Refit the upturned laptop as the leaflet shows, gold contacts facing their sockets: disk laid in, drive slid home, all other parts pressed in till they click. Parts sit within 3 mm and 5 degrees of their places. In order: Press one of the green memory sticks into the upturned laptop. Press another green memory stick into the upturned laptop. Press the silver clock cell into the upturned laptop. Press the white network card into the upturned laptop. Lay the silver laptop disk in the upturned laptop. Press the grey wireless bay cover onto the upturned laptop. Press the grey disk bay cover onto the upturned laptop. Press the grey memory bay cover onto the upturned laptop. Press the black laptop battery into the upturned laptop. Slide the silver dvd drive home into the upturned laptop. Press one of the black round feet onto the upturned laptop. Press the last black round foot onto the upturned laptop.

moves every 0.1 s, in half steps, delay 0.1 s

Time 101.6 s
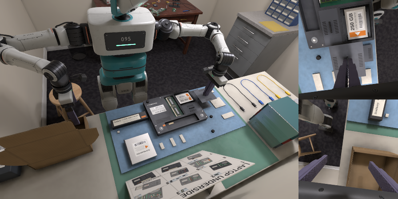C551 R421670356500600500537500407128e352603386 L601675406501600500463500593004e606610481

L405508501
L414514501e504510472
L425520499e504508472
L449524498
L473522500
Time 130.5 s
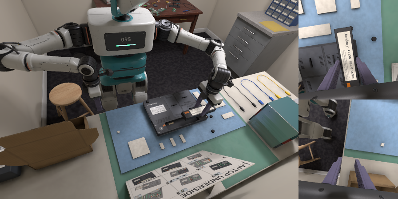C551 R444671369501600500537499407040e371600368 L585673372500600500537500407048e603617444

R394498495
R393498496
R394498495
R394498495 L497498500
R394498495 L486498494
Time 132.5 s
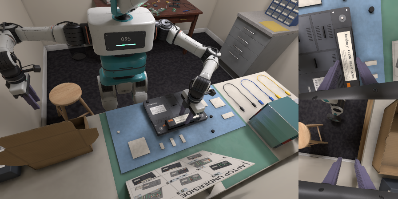C551 R371669365500600500537500407040e336613431 L563679361500600500537500407048e595621428

L500510500
L500512500
L500514500
L500514500
L500516500
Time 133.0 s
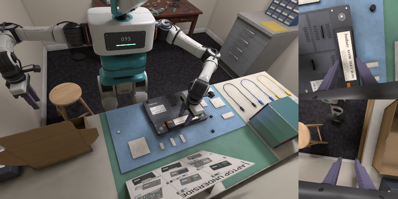C551 R371669365500600500537500407040e336613430 L563682361500600500537500407048e595623428

L500518500
L500518500
L500522500
L500526500
L500526500
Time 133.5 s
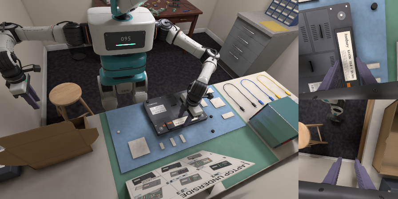C551 R371669365500600500537500407040e336613430 L563685361500600500537500407048e595624428

L500526500
hold
L501514501
L501502501499500501510
L500500500
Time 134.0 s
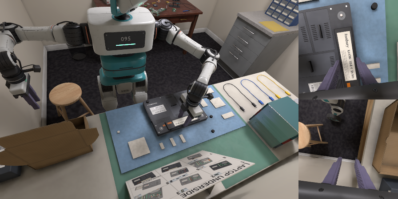C551 R371670365500600500537500407040e336614431 L563685361500600500537500407048e595624428

hold
hold
L500498500500500500500
hold
hold
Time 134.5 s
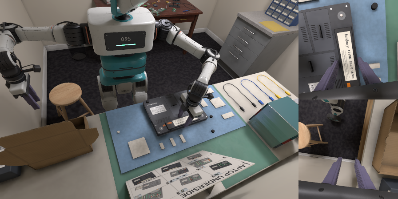C551 R371669365500600500537500407040e336613430 L563685361500600500537500407058e595624428

hold
L503486500
L511470503
L536464513500504500500
L561470522500508500476
L578478525500512500500
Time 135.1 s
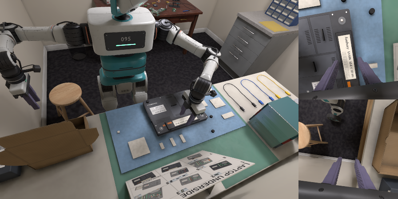C551 R371670365500600500537500407040e336613430 L567679362500600500536500407058e597621430

L588488527500514500500e525478548
L590494529500516500500
L590498529500516500500
L590504529500516500500
L588508527500516500500
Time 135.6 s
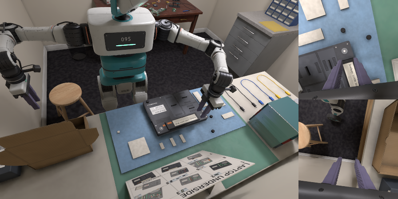C551 R371669365500600500537500407040e336614430 L590676370500600500522500403034e603617443

L581512525500512497500
L570518522500508497500
L546522514500506500500
L524520508
L508512503
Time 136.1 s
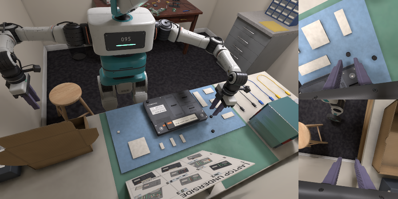C551 R371669365500600500537500407040e336614430 L610680376499600500512500401034e605617451

hold
hold
hold
hold
L499500499
hold
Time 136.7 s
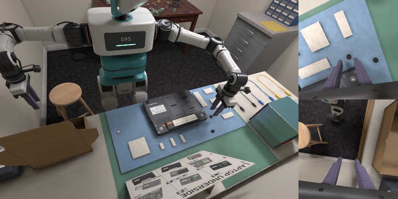C551 R371669365500600500537500407040e336614430 L611682377500600500512500401034e605617452

hold
hold
L503514497
L506528497
L506538497
L504540499
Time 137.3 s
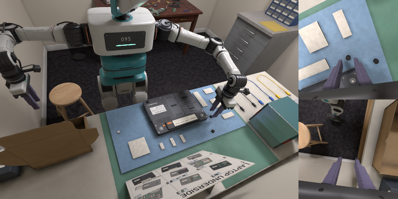C551 R371669365500600500537500407040e336614430 L612685376500600500512500401034e605618451

L501532499
L500520500
L500512500
hold
hold
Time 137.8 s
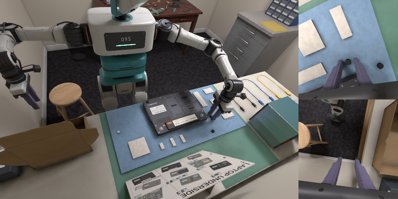C551 R371669365500600500537500407040e336614430 L612692376500600500512500401034e604621450

L500498500500500500465
hold
L500500500
hold
hold
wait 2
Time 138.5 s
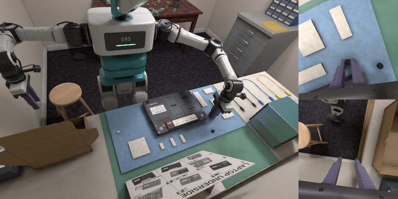C551 R371669365500600500537500407040e336614430 L612692376500600500512500401016e604621450

hold
L500480500
L497458500
L482436498
L459428494
L432452489
